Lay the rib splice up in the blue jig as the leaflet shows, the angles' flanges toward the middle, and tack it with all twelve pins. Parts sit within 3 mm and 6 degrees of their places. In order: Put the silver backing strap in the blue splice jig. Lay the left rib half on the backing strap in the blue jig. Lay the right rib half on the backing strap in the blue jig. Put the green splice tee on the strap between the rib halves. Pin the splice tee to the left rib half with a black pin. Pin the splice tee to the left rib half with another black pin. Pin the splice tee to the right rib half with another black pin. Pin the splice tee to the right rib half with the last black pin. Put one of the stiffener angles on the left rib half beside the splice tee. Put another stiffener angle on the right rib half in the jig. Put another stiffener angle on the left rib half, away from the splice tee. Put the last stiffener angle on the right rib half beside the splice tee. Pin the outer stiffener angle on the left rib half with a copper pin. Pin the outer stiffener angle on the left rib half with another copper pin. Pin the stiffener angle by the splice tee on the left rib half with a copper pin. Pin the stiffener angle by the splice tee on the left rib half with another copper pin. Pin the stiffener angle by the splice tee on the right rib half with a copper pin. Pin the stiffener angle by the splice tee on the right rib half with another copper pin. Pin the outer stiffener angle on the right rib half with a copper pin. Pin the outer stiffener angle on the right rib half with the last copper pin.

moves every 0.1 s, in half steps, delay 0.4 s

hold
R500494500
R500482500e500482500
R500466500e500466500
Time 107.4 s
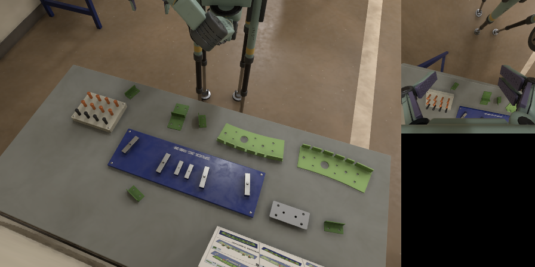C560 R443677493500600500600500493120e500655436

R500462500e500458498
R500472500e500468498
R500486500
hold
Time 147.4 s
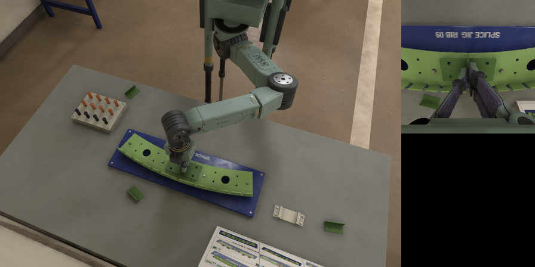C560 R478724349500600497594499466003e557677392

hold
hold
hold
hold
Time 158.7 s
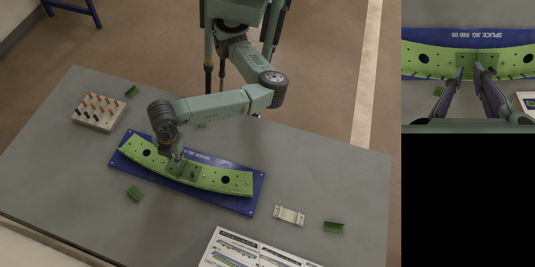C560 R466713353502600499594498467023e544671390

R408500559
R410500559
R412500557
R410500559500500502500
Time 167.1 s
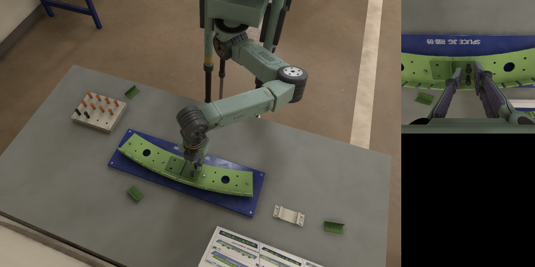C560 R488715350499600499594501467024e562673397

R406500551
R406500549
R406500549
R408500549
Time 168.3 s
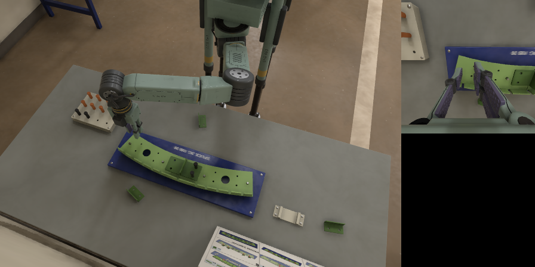C560 R428713380500600500594500467024e514666389

R408500549
R408502549
R406504551
R410512549
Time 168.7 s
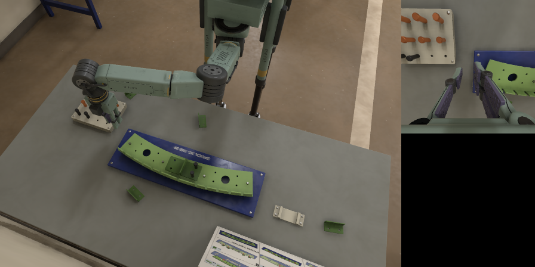C560 R410713389500600500594500467024e499666392

R417522545
R447536528
R480546509
R498542498
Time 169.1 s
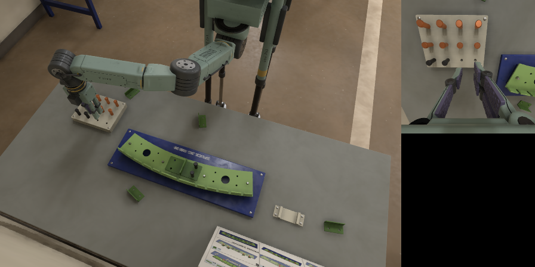C560 R387713401500600500594500467024e474669403

R502532498500500500500
R500516498
hold
hold
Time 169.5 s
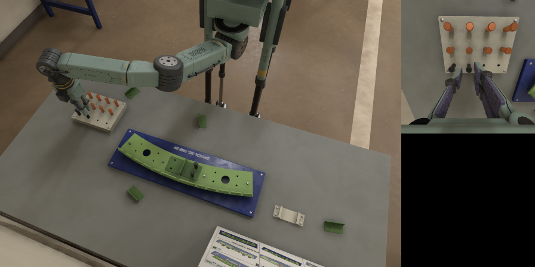C560 R378721405500600500594500467024e467673406

hold
R500500500500500500484
hold
hold
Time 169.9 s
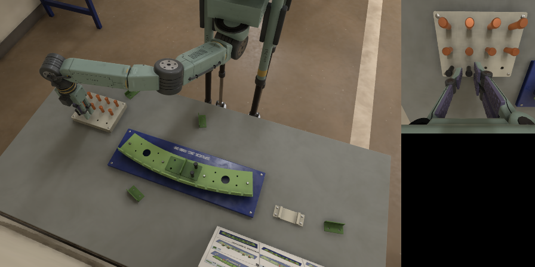C560 R378724405500600500594500467024e467674405

hold
hold
hold
R500488500500500500495
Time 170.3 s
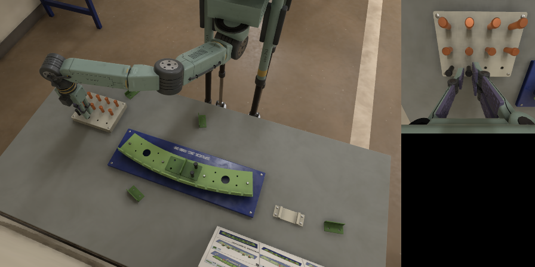C560 R378724405500600500594500467013e467674405

R502466500500500500504
R514444492
R535432477
R559444460
R580470445
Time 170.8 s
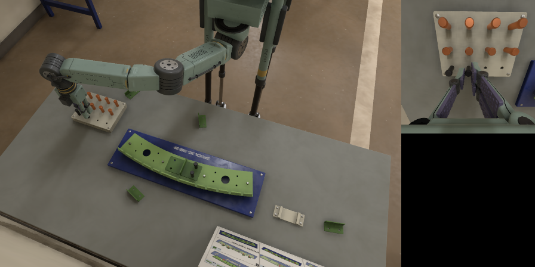C560 R378722405500600500594500467013e467673406

R586492441
R588500439
R590500439
R590502439e589490471
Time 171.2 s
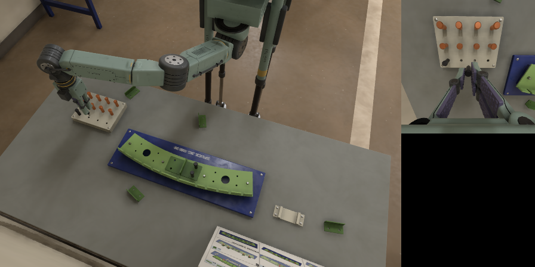C560 R385711401500600500594500467012e474668403

R588502441e587492477
R588500441
R588500439
R590500437
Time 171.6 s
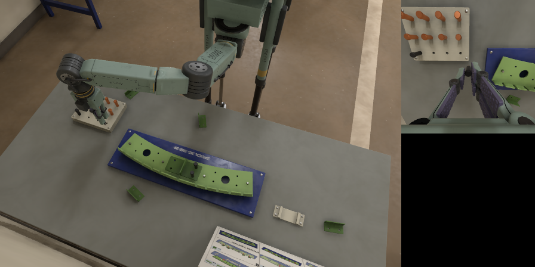C560 R404710388500600500594500467012e493666394

R588500441
R590500441
R590500439
R590500439
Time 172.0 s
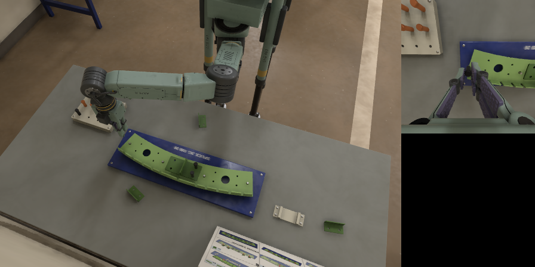C560 R426710374500600500594500467012e516666389

R586502441
R586502441
R578506445
R561514458
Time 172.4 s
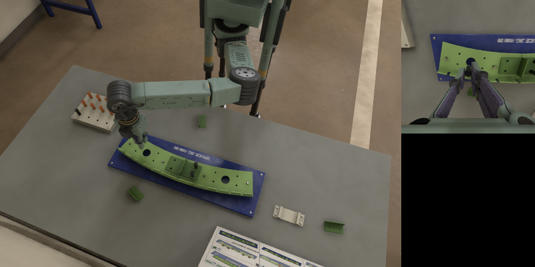C560 R445710362500600500594500467012e532667389

R537516475
R516514489
R502508498
R500504500
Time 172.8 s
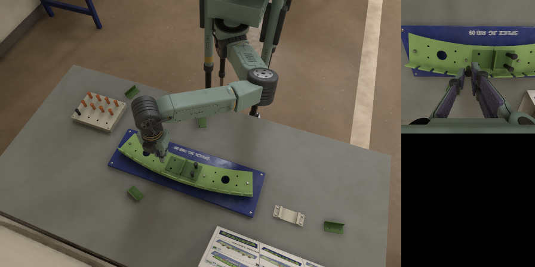C560 R463711350500600500594500467013e543670390

R500502500
hold
hold
hold
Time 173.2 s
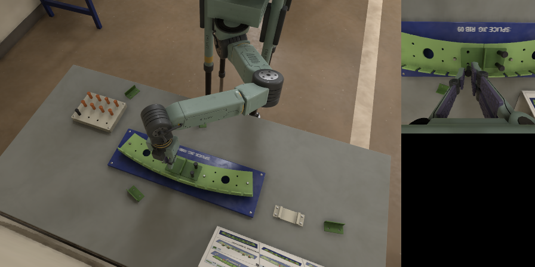C560 R466714348500600500594500467012e544671390

R500502502500502502500
R498508502
R500510500502500502500
R500512500
R500512500502500504500
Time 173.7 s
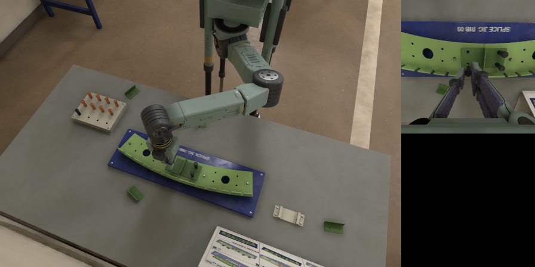C560 R466714348500600500594500466012e545671390

R500512500500500502500
R500510500
R498512502
R500512502
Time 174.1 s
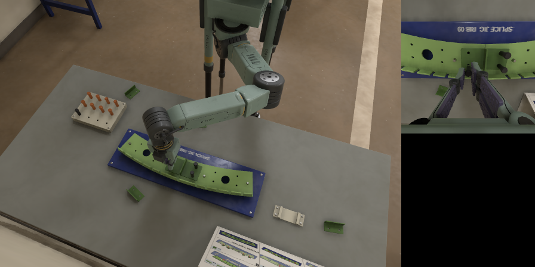C560 R466717348498600501594502466012e546673390

R500512500
R500512500
R500512500
hold
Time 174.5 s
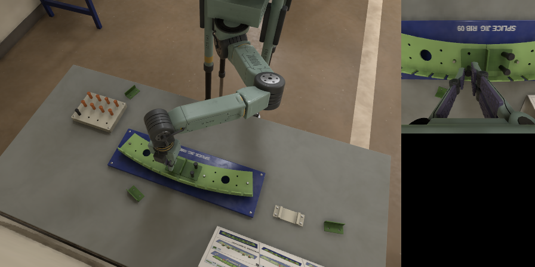C560 R466719348498600501594502466012e546674389

hold
R500502500500500500510
R500500500500500500512
hold
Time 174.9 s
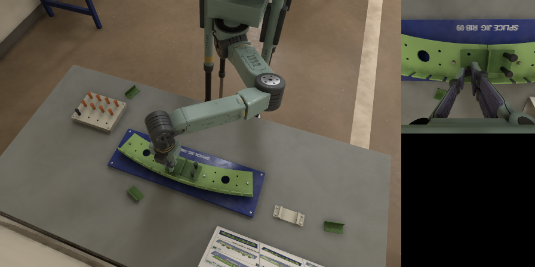C560 R466721348498600501594502466012e546675389

hold
hold
hold
hold
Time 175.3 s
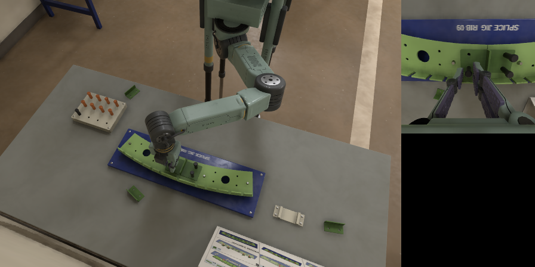C560 R466721348498600501594502466024e547675389

R498476500
R492456504
R463460525
R431476546
R414490555
R410496559e434484496
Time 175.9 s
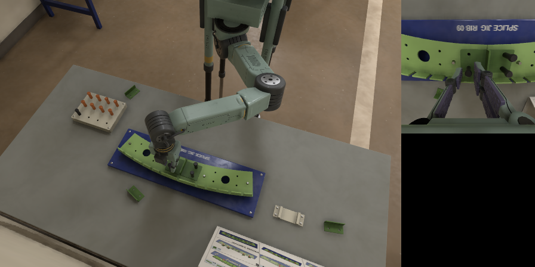C560 R466719348498600501594502466024e546674389

R410500559
R408500559500500500500
R412502557
R412500557500500500500
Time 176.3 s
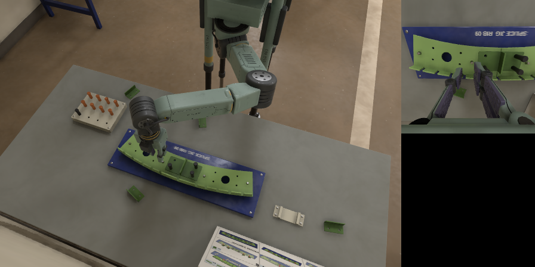C560 R451713358498600501594502466024e534669388

R410498559
R408500559
R410500559
R410500559
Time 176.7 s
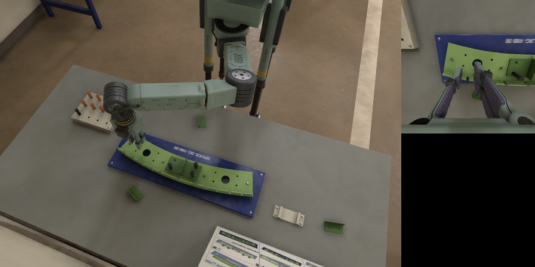C560 R432713370499600501594502466024e517668388

R410500559498500500500
R412500559
R410500559
R410500557
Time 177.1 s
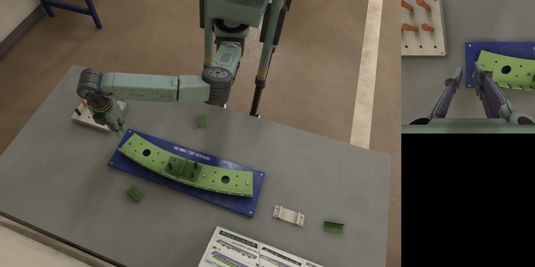C560 R412713382499600501594501466024e498668392

R410500559
R412502557
R412510557498500500500
R418522555
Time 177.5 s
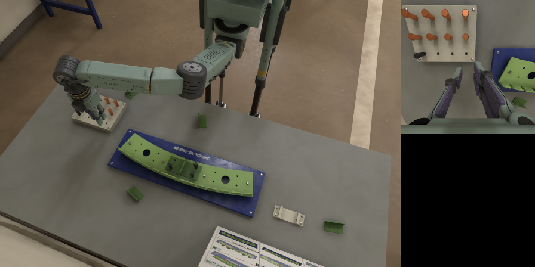C560 R392713394500600500594500466024e478669400

R447538536
R478546511
R496542498
R500532498
